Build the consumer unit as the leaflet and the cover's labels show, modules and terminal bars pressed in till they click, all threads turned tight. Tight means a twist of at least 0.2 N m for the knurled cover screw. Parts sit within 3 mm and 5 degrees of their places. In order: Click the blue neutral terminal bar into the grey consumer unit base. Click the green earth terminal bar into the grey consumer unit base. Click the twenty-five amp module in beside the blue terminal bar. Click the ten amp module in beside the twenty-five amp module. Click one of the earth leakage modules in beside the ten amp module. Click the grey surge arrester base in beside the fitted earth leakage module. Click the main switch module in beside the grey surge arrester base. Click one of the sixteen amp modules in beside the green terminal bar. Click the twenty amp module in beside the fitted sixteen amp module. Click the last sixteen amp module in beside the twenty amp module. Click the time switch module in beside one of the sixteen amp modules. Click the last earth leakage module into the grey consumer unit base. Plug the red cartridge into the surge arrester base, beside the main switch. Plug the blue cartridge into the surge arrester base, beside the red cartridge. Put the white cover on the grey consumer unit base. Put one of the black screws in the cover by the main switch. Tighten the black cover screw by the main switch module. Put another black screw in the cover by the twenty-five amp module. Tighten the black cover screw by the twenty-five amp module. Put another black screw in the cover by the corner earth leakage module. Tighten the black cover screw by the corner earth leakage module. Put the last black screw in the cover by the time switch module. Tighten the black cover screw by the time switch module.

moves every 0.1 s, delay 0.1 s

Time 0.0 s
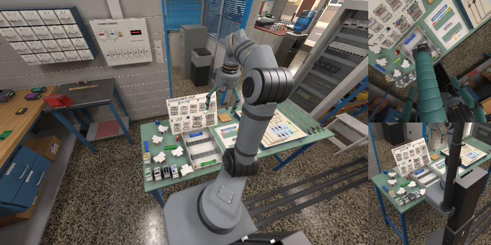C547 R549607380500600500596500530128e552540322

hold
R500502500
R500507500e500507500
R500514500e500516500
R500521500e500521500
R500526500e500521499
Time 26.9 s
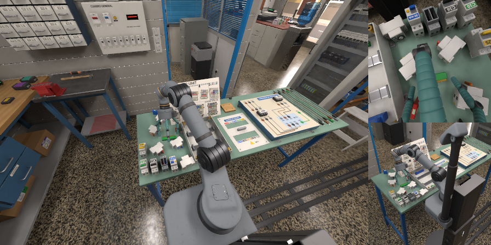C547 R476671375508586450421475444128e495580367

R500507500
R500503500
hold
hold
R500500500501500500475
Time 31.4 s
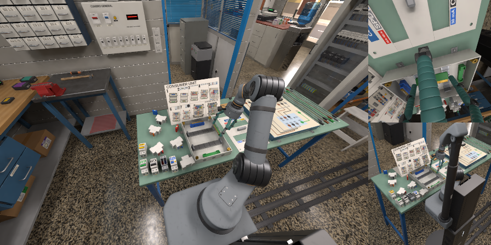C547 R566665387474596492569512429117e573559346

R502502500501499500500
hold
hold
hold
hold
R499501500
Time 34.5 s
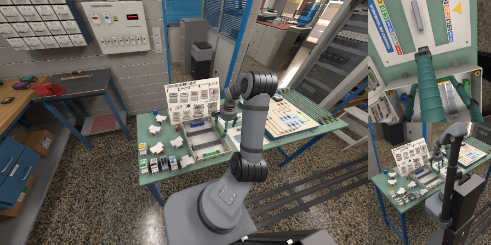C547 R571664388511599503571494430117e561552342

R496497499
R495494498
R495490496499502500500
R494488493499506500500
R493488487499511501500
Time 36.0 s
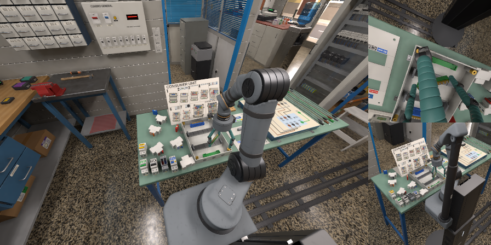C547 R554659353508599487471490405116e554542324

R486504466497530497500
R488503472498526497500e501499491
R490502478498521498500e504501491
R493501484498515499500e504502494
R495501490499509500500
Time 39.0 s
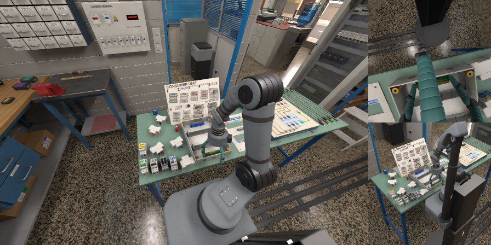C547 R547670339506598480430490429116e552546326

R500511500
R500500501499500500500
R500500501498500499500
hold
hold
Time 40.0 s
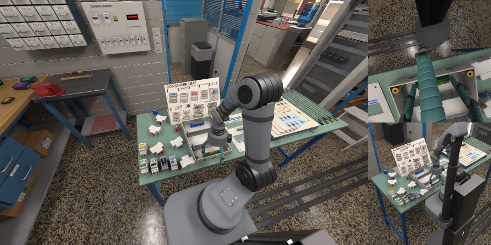C547 R547669338506597479430489429116e552547326

R500498501500500500500
hold
hold
R500500500
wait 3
R500500500500500500512
hold
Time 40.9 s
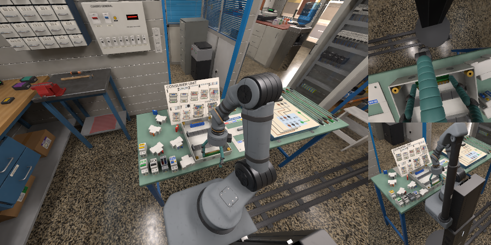C547 R547670338507597478430489429116e552547326

hold
hold
hold
hold
R500498500
R500494500
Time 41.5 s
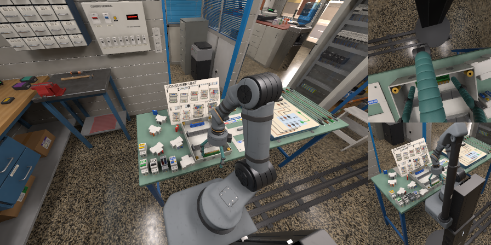C547 R547669338507597478430489429128e552546326

R499490501
R497486501500499500500
R492483501500496500500
R482482502500493500500
R471483504500489500460
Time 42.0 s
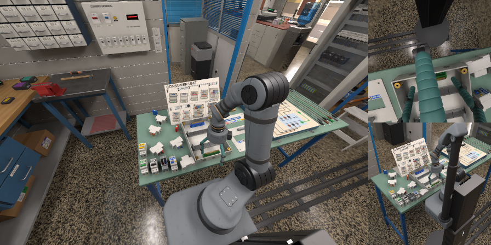C547 R545663339507598479432489428128e552544321

R460486506501485500460
R451490507501481500460
R443494507501478501460
R438497508501476501460
R437498508501475501468
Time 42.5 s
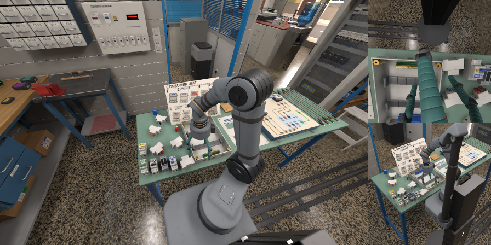C547 R523657342512598484457491410108e540543322

R437498508501476501500
R436497508500476501500
R437497509500476500500
R437498509500475499500
R437498509500475499500
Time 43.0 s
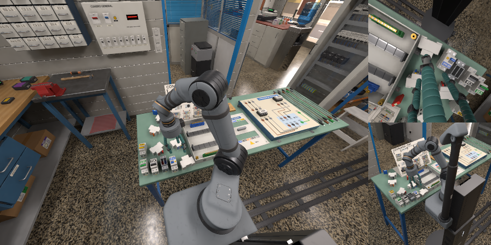C547 R485655348519598492506491401077e509549328

R437497509500476499500
R438497509500476498500
R439498508500477498500
R444498508500478499500
R454498507500482499500
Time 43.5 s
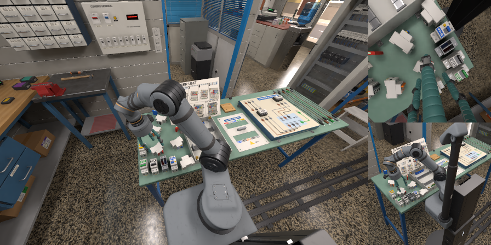C547 R455654352524597500544488411077e485556330

R465498505500486499500
R475499504500490500500
R485500503501494500500
R494500502
hold
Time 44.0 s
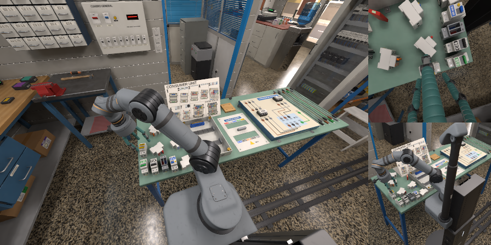C547 R438653355526596505564487425077e470563330

R500500500500500501500
hold
hold
R501504500
R502508501e501507503
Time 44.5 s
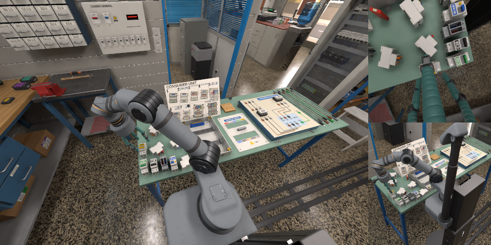C547 R437653355525597506564487425077e470563330

R504513501499501500500
R505517501
R505519501
R504516501
R503512501
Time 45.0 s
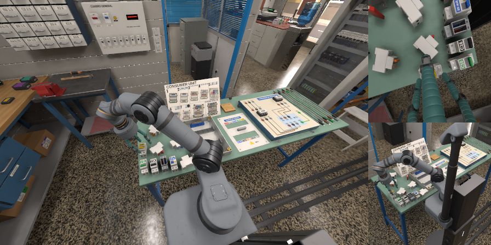C547 R439660355526597504564487424077e471566331

R502507500
R501503500
hold
hold
R500500500500500500463
hold
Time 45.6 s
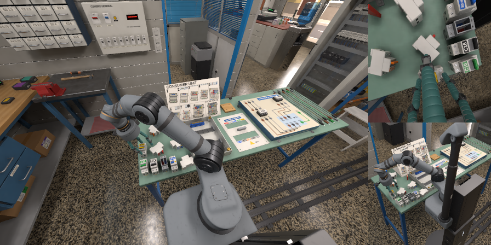C547 R440664356525597504564487424077e471568332

hold
hold
hold
hold
hold
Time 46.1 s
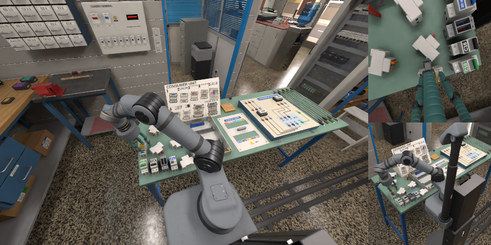C547 R440664356525597504564487424053e471568332

hold
hold
hold
R500498500
R500494500
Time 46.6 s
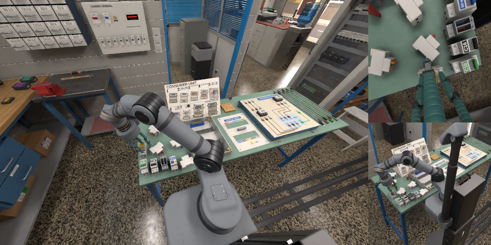C547 R440664356525597504564487424053e471568332

R500488500
R500482500
R500481500
R500485500
R500491500
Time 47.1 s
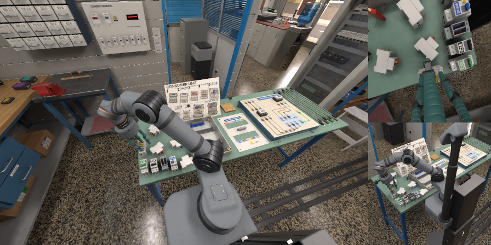C547 R440657356525597504564487424053e472564331

hold
hold
hold
R503495501
R509490503
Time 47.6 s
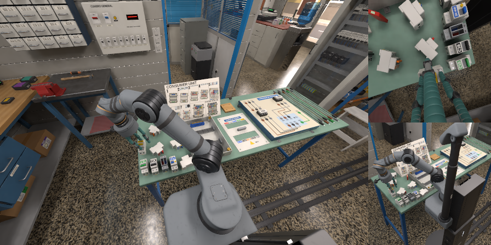C547 R441655356526597505564487424053e473563331

R518486507
R526485510
R536484514500499500500
R544484517
R551488520500499500500
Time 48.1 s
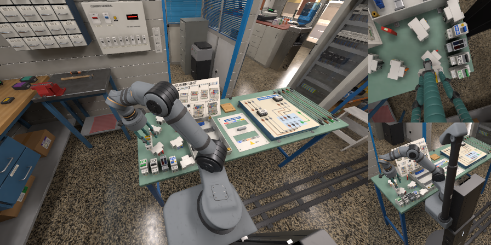C547 R454648361525597505565487425053e483557332

R555493522
R558497523500499499500
R558498523500498499500
R559499523
R559499523500499499500
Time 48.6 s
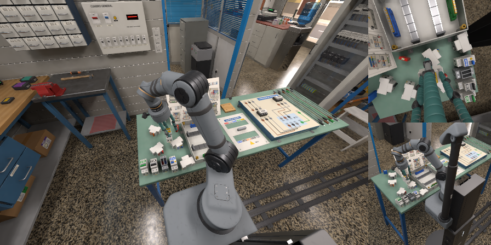C547 R487645374525597506567487426053e509549335

R559499523500499499500
R558499523
R559499523500499500500
R558500523
R557503522501499499500
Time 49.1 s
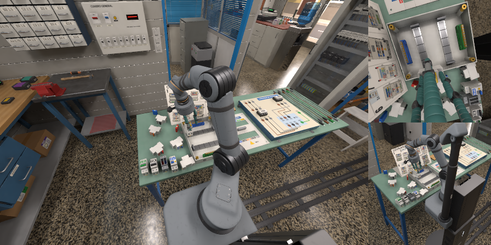C547 R519645386524597506568487428053e528547337

R556506522501499499500e530505507
R552511520501499499500
R546515518501499500500
R537518515501499500500
R528518512
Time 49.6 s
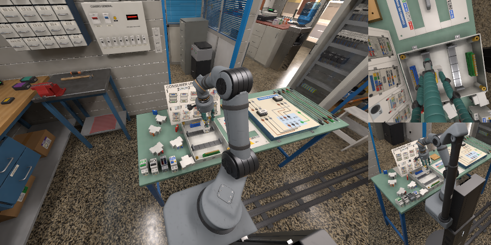C547 R545652395525597507569487429053e541550342

R519515508500499499500
R511510504
R505504502
R501501500
hold
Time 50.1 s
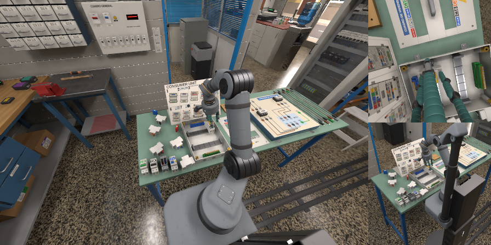C547 R551657398526596507570487429053e544553345

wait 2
R500499500
R501499500500500501500
R502500501
R504501501
R504501502499500501500
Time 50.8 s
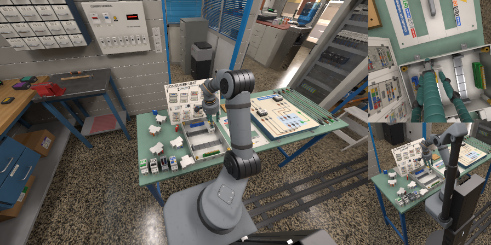C547 R552658398525597507570487429053e544553345

R503501502
R502502501
R501504500
R501505500
R500505500
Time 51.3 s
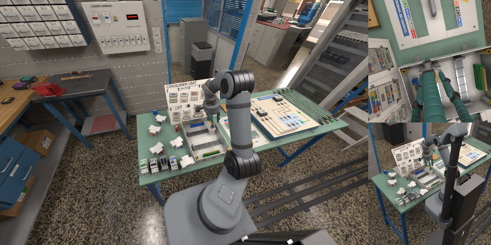C547 R553659399524597506570487430053e545554347

R500505500
R500504500
R500505500
R500506500
R500507501
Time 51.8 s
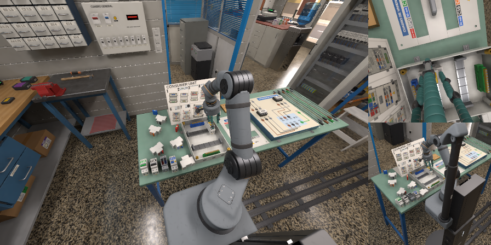C547 R553661399524597506570487430053e545554348

R500509501
R500510501
R500511501
R501513501
R501514501
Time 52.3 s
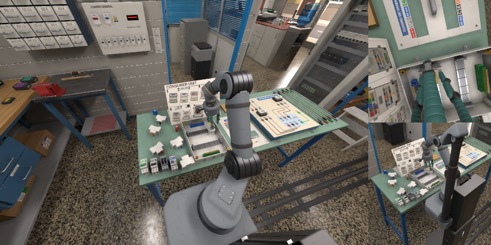C547 R553661399524597507570488430053e545555349

R501515501
R500501502500500500500
hold
hold
hold
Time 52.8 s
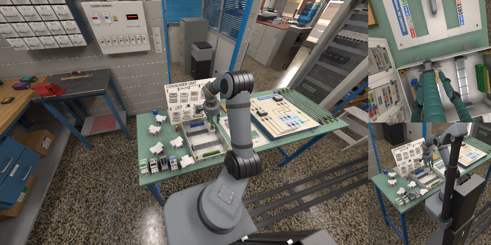C547 R553662399523597506570488430053e545555348

hold
hold
R499500501500500499500
R499499501
hold
R500499501
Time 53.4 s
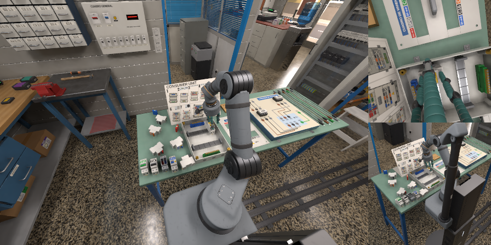C547 R553662398524597507570487430053e545555348

hold
hold
R500499501500500500516
hold
hold
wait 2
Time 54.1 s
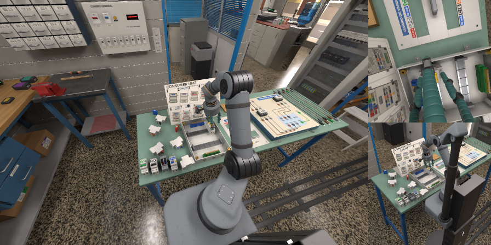C547 R553662399524597507570488430069e545554348

hold
R499499499
R499496499
R497491498
R494486497500501500500
R488485494500502501500
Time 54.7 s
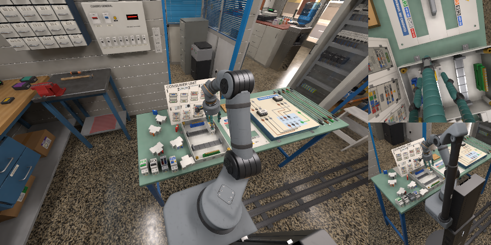C547 R552658398524597507570488429069e544553346

R481484490500504501500
R473486483500506502508
R465489477500508502500
R459494473501510503500
R452498469501512504500
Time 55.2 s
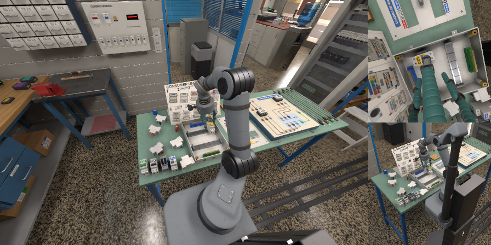C547 R536651388521598505561491421077e538548338

R450501466501513504500
R448502465501513504500
R448502465501513504500
R448502466500513504500
R448502465500513505500
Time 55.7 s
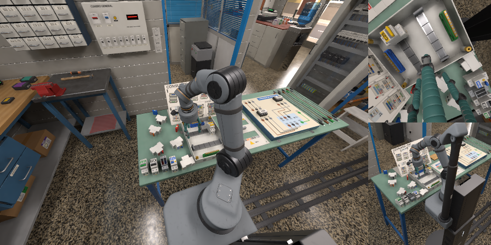C547 R508652370516599504540497409077e527545331

R448502465500513505500
R449502465500514504500
R448502465500514504500e477504492
R448502466500513504500
R450501466499513505500
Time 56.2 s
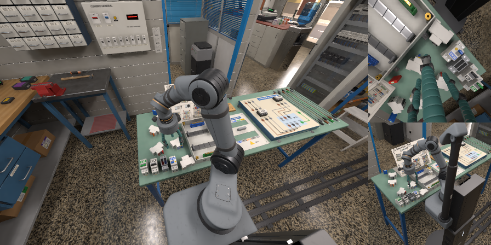C547 R481653352510599503517501401077e514546325

R448502465499513505500
R447502465499514504500
R449502466499513504500
R452501468500512504500
R458501472500511504500
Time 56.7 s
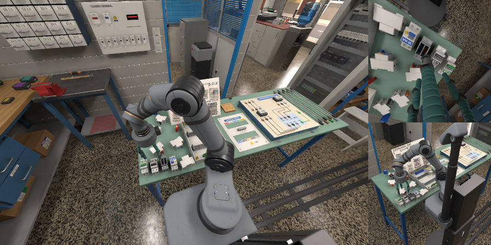C547 R453654334504600500492501400077e498548320

R465501477500509503500
R474501483499507503500
R482500489499505502500
R490500493
hold
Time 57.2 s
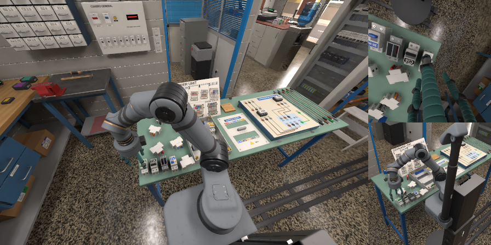C547 R440654326501600500480500402077e490550317

R500500500500500501500
hold
hold
R499504500
R499508500
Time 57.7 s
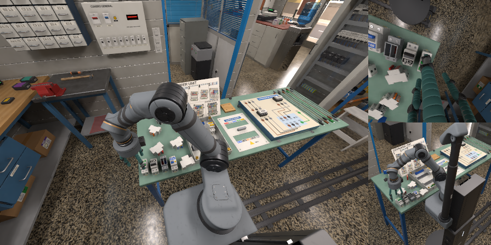C547 R440655326500600500480500402077e490551317

R500514501
R501518502
R501519501
R500516500
R500511500
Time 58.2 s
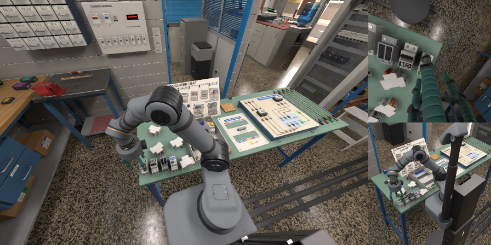C547 R440664326500600500480500402077e486554318

R500508500
R500504500501500501500
R500501500
hold
hold
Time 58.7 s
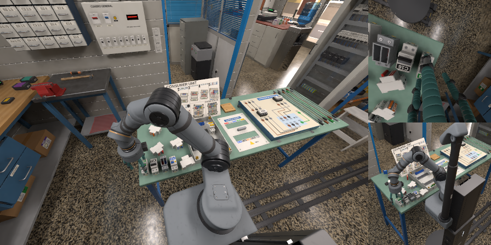C547 R440666326499600501480500402077e486555318

R500500500500500500463
hold
hold
hold
hold
hold
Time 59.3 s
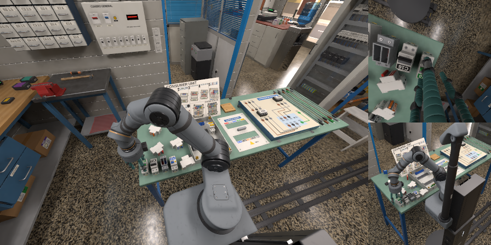C547 R440666326499600501480500402054e486554318

hold
hold
hold
hold
R500498500
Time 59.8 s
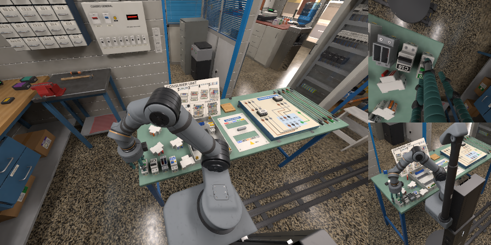C547 R440666326499600501480500402053e486554318

R500494500
R500488500
R500482500
R500481500
R500485500
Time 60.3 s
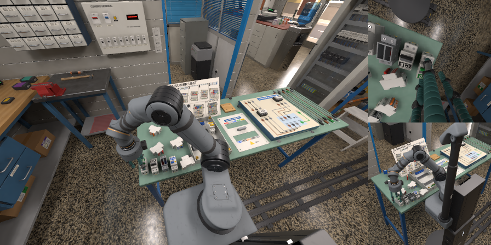C547 R440660326499600501480500402053e489552317

R500491500
R500496500
hold
hold
R500493500
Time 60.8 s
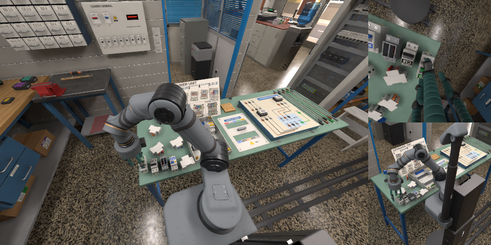C547 R440657326499600501480500402053e490551317

R500486500
R502477501
R505471503
R512468509
R521469515500501499500
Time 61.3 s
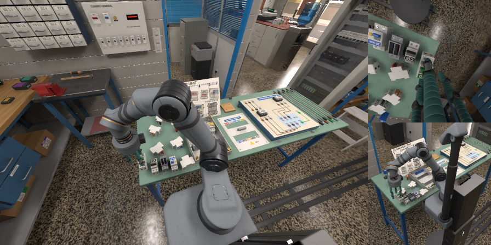C547 R442646327499600501480500402053e496546317

R531475522
R538483528499501500500
R546492533
R551498537
R553500538500501499500
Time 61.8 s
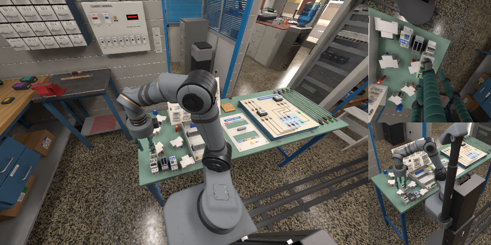C547 R461637341498600500479499402053e515542320

R552499538
R552499538
R551500538
R553500539500501500500
R552500538
